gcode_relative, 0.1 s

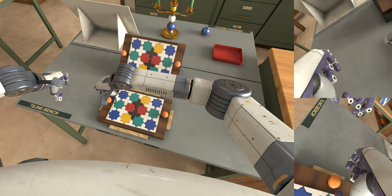R 457 244 68, 3 5 -100, 34 94 5, 30, tips 16 16 107, 16 78 107, 7 44 74, -10 40 66, -21 39 60. L 427 415 119, 0 -1 -100, -99 -13 0, 29, tips 16 -17 107, 16 -78 108, 6 -43 74, -10 -41 66, -21 -39 60. Head 8 57. Camera 119 11 631, 53 8 -84, 15 -99 0

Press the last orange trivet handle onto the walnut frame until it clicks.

T1 G91 G1 X-0.5 Y-14.9 Z15.4 A0.0 B0.0 C-1.3 S29.3
T2 G91 G1 X0.0 Y0.0 Z0.0 A0.0 B0.0 C0.0 S29.1
